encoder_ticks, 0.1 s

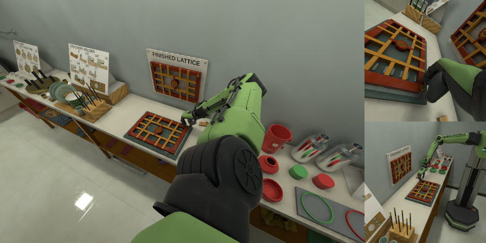R joints -53 81 78 1 96, 301 -614 52, -1 0 -100, 95 -32 0, 27, tips 15 26 124, 23 68 126, 7 67 126, -10 40 66. Torso joints 764. Base. Head -65 48. Camera 83 -72 737, 28 -61 -74, -91 -42 0
1445,2972,2930,2062,3139,27,15,26,124,23,68,126,7,67,126,-10,40,66,764,0,0,2048,1309,2594

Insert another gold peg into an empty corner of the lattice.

1442,2976,2930,2063,3143,27,15,26,125,23,68,126,7,67,126,-10,40,65,790,0,0,2048,1310,2594
